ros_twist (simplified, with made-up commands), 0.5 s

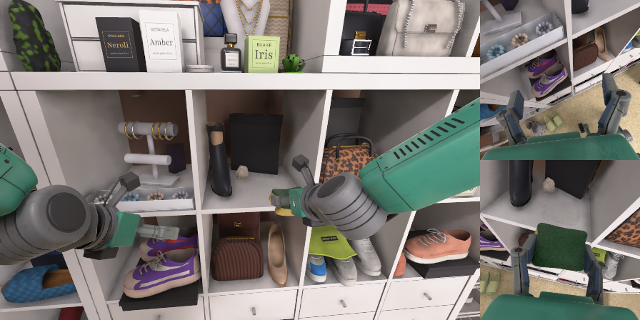R 583 -109 312, 86 17 -48, 20 -98 0, 71. L 486 215 291, 75 -13 -65, -17 -98 0, 116. Base. Head 2 20. Camera 136 3 581, 94 3 -35, 3 -100 0

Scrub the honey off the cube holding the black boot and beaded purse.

right_twist: {linear: {x: 0.070, y: 0.009, z: -0.022}, angular: {x: -0.01, y: 0.09, z: 0.00}}
right_gripper: {position: 0.070}
left_twist: {linear: {x: 0.000, y: 0.000, z: 0.000}, angular: {x: 0.00, y: 0.00, z: 0.00}}
left_gripper: {position: 0.116}
cmd_vel: {linear: {x: 0.000, y: 0.000}, angular: {z: 0.000}}
head: {pan: 0.00, tilt: 0.00}
